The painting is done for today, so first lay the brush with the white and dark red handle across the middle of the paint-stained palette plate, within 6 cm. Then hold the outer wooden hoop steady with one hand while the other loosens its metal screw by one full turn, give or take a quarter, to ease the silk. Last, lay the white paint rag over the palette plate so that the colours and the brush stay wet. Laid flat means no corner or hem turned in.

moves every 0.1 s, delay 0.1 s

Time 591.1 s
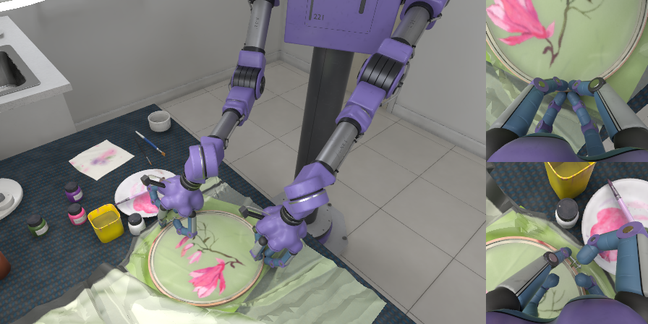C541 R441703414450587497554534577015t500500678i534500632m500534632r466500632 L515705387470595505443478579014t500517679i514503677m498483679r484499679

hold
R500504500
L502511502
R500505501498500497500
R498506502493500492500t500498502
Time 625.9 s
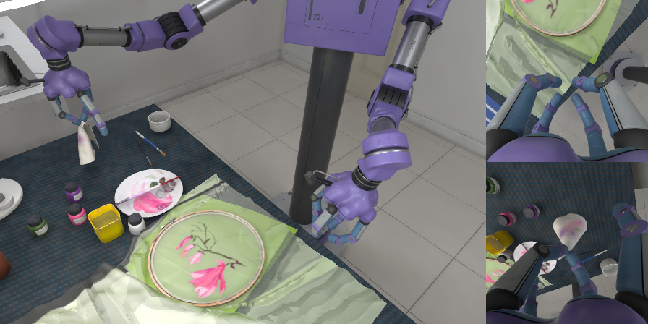C541 R371657479500600500556500583000t500491677i616500677m501509677r385500677 L552674386471596504443479579035t500527679i527500679m500473679r474500679

R514514491
R514514491
R513513491
R512513492
R511513493
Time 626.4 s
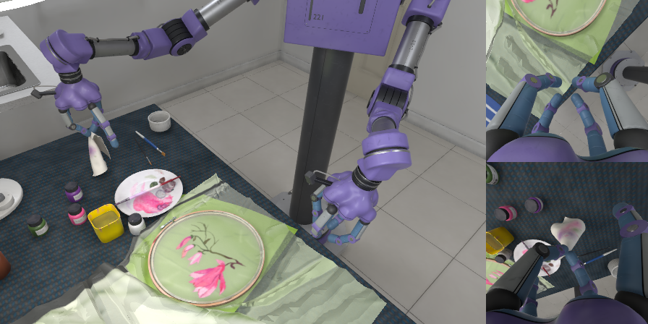C541 R379664474500600500556500583000t500491677i616500677m501509677r385500677 L552674386471596504443479579035t500527679i527500679m500473679r474500679

R510513493
R509512493
R509513493
R509513494
R508511495
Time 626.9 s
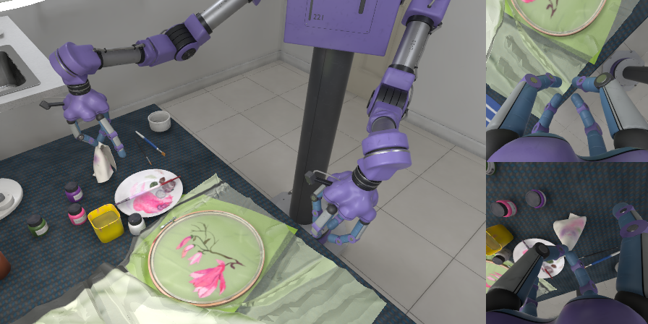C541 R384671470500600500556500583000t500491677i616500677m501509677r385500677 L552674386471596504443479579035t500527679i527500679m500473679r474500679

R504506497
hold
hold
R500500500
hold
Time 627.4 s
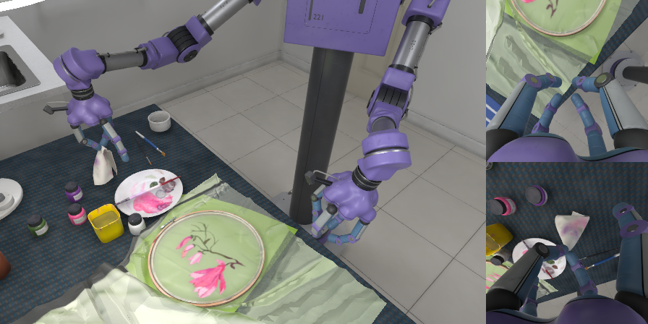C541 R385674469500600500556500583000t500491677i616500677m501509677r385500677 L552674386471596504443479579035t500527679i527500679m500473679r474500679

hold
hold
hold
hold
hold
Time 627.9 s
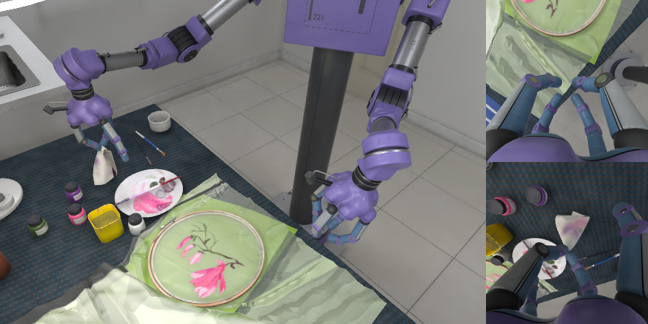C541 R385674469500600500556500583000t500491677i616500677m501509677r385500677 L552674386471596504443479579035t500527679i527500679m500473679r474500679

hold
hold
hold
hold
hold
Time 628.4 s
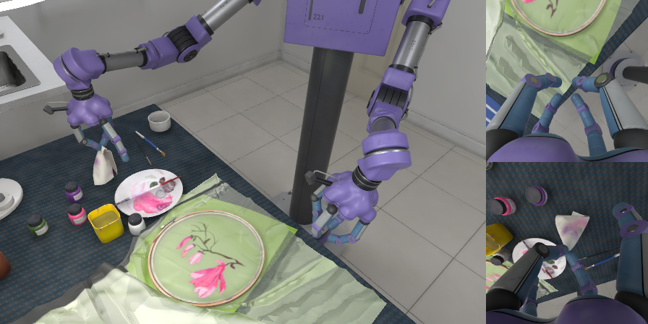C541 R385674469500600500556500583000t500491677i616500677m501509677r385500677 L552674386471596504443479579035t500527679i527500679m500473679r474500679

hold
hold
hold
R498490501499502501500
R495480502498503502500
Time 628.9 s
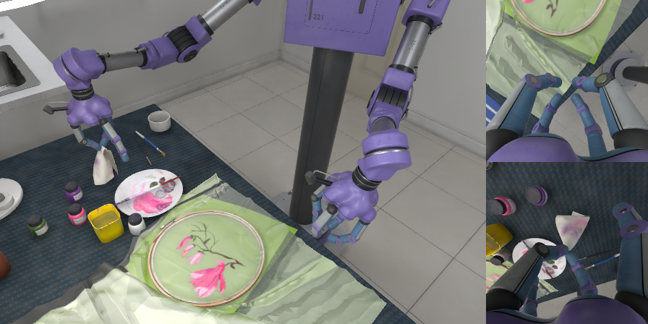C541 R385673469500600500556500583000t500491677i616500677m501509677r385500677 L552674386471596504443479579035t500527679i527500679m500473679r474500679

R493471504498504502500
R492468504498505502500
R489467505497507503500
R485469507497508503500
R478475510497511502500
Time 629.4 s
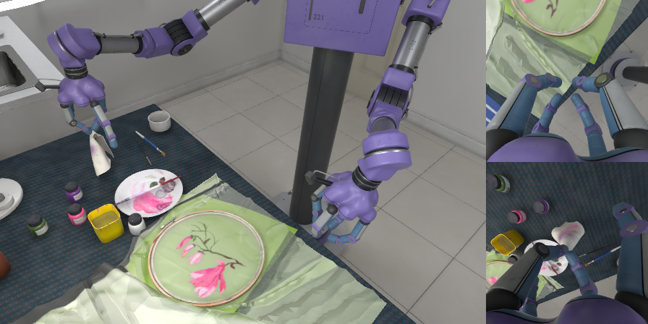C541 R381658471494600495564507577000t500491677i616500677m501509677r385500677 L552674386471596504443479579035t500527679i527500679m500473679r474500679

R471482512497514502500
R465491516497516501500
R463497517497518501500
R461500517498518502500
R461500517498518502500
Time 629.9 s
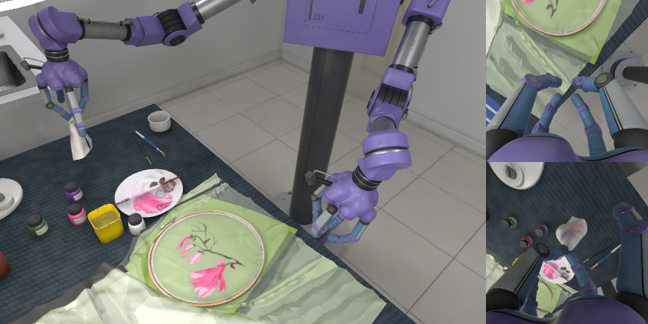C541 R364651479491599493583512555000t500491677i616500677m501509677r385500677 L552674386471596504443479579035t500527679i527500679m500473679r474500679

R461500517497519502500
R461500517497518503500
R465500515498516503500
R471500512499514502500 L500500500
R480500508499510502500
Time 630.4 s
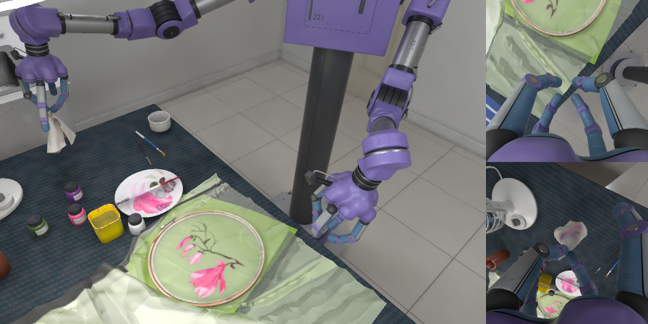C541 R344651488486599492595515526000t500491677i616500677m501509677r385500677 L552674386471596504443479579035t500527679i527500679m500473679r474500679

R487500505499506502500
hold
R498500500
hold
hold
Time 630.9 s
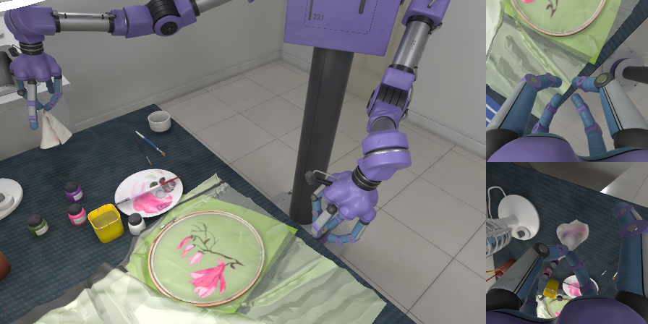C541 R339651490484598492597517518000t500491677i616500677m501509677r385500677 L552674386471596504443479579035t500527679i527500679m500473679r474500679

hold
hold
hold
hold
hold
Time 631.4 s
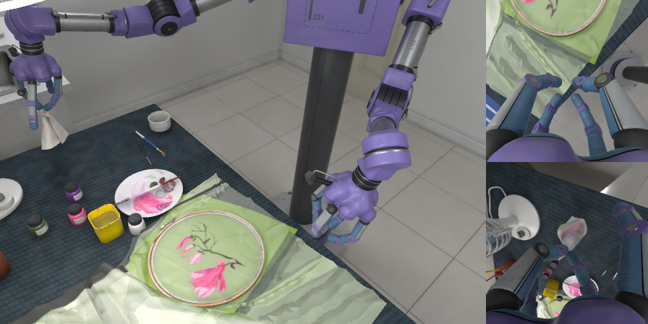C541 R339651490484598492597517518000t500491677i616500677m501509677r385500677 L552674386471596504443479579035t500527679i527500679m500473679r474500679

hold
hold
hold
hold
hold
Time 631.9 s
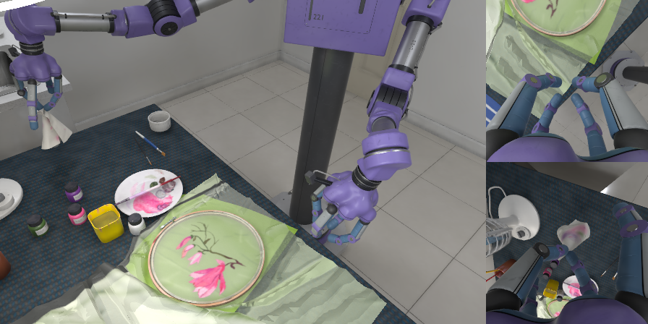C541 R339651490484598492597517518000t500491677i616500677m501509677r385500677 L552674386471596504443479579035t500527679i527500679m500473679r474500679

hold
hold
hold
hold
hold
